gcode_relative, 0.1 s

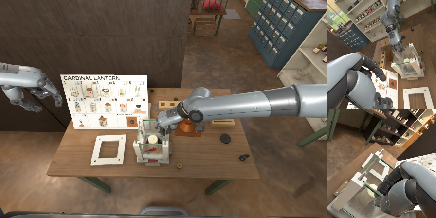R 438 -2 1025, -1 6 -100, -3 100 6, 0, tips 17 40 123, 24 53 124, 6 53 124, -14 43 56. L 386 332 1271, 0 0 -100, -50 86 0, 20, tips 17 -21 123, 26 -72 124, 6 -43 75, -13 -40 67. Base. Head 1 53. Camera 125 2 1600, 60 1 -80, 2 -100 0

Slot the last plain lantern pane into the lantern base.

G4 P0
